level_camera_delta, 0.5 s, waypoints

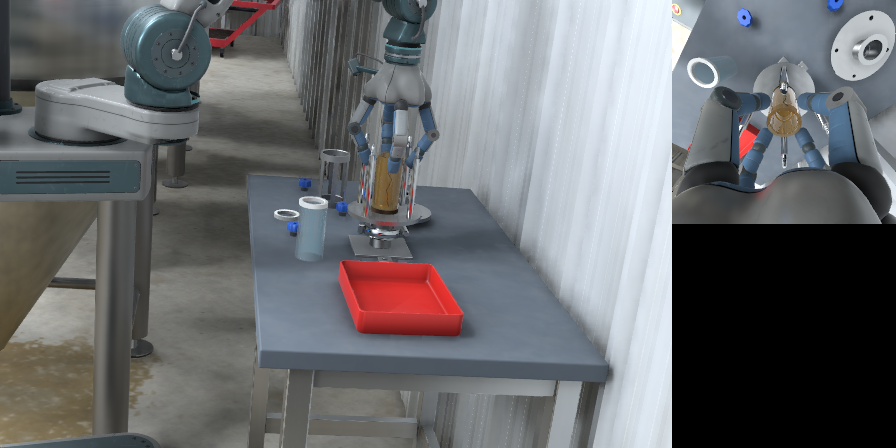R 132 413 1647, 0 100 0, 100 0 10, 55, tips 0 -37 158, 37 0 158, 0 37 158, -37 0 158. Camera 577, 3 31 95, 100 -10 0

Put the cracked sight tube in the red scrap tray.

R500500500500500500473t500510498i486500497m500486497r513500497
